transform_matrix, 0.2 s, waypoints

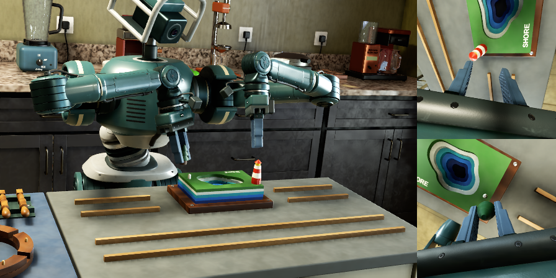R 326 9 109, 25 21 -95, 65 -76 0, 27. L 364 199 153, 30 -3 -95, -90 33 -30, 46. Base. Camera 1707 -528 537, -89 39 -25, 38 92 8
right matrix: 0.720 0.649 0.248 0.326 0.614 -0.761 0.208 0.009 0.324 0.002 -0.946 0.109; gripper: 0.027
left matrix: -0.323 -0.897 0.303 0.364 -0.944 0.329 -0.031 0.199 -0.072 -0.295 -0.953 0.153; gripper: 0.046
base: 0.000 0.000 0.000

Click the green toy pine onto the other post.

right matrix: 0.719 0.650 0.247 0.325 0.614 -0.760 0.213 0.010 0.326 -0.001 -0.946 0.105; gripper: 0.017
left matrix: -0.324 -0.897 0.302 0.364 -0.943 0.331 -0.031 0.199 -0.072 -0.295 -0.953 0.153
